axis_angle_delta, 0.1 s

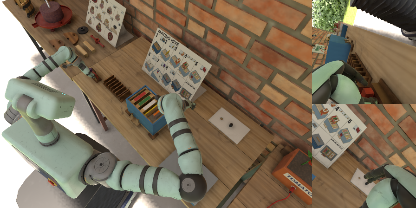R 476 -335 257, 0 0 -100, 92 -38 0, 81, tips 13 -10 103, 18 89 104, 3 90 105. L 523 324 54, 42 -13 -90, 27 96 -1, 16, tips 13 -19 104, 13 -59 105, 5 -37 62. Base. Camera 14 -480 1071, 45 28 -85, 53 -85 0

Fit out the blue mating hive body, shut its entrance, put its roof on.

right position: 0.0 0.0 0.0
left position: 0.3 -0.1 -0.4; rotation: 0.32 -0.57 0.75 0.1; gripper: 1.6; thumb: 0.0 0.0 0.0; index: 0.0 0.0 0.0; middle: 0.0 0.0 0.0
base: 0.0 0.0 0.0
